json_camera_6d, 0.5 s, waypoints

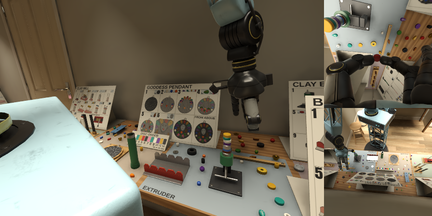R 280 54 482, 25 93 27, 32 -34 88, 12, tips 0 -21 158, 30 110 168, 0 14 160, -30 110 167. Camera 1141, -8 -96 -26
{"arm": {"position": [0.280, 0.054, 0.482], "rotation": [-0.912, 0.139, 0.385, 0.320, -0.343, 0.883], "gripper": 0.012, "thumb": [0.000, -0.021, 0.158], "index": [0.030, 0.110, 0.168], "middle": [0.000, 0.014, 0.160], "ring": [-0.030, 0.110, 0.167]}}

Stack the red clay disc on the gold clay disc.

{"arm": {"position": [0.189, 0.039, 0.424], "rotation": [-0.872, 0.108, 0.477, 0.424, -0.319, 0.848], "gripper": 0.000, "thumb": [0.000, -0.019, 0.157], "index": [0.030, 0.111, 0.167], "middle": [0.000, 0.011, 0.159], "ring": [-0.030, 0.110, 0.167]}}
